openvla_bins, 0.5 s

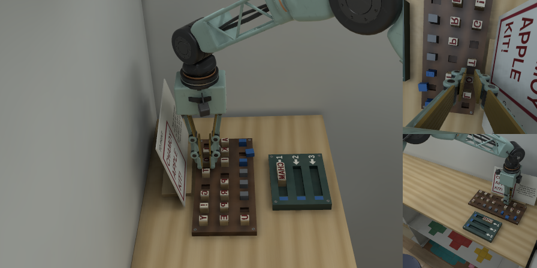R 12 63 1452, 6 80 59, -100 3 7, 19. Base. Camera 1850, -6 -80 -60

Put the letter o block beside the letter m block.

145 112 103 128 128 128 16 128 128 128
